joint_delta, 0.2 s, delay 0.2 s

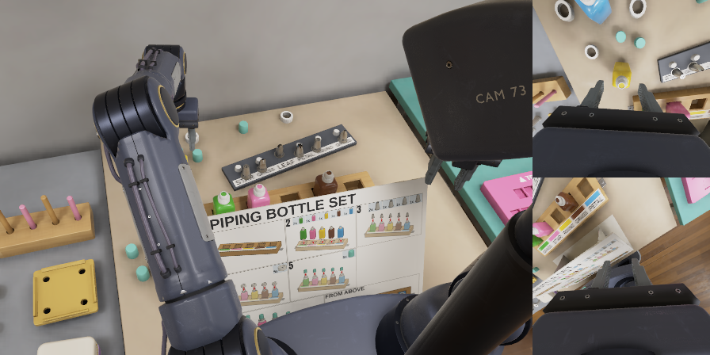R joints -24 -13 -9 124 -22 76 52, 271 -229 322, 0 0 -100, -49 -87 0, 38. L joints -3 60 0 58 -22 65 0, 628 182 131, -1 0 -100, -22 -97 0, 62. Torso joints 572. Base. Camera -133 235 951, 59 -21 -78, -28 -96 5

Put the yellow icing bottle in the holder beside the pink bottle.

L500501499508498488502500 B500500500
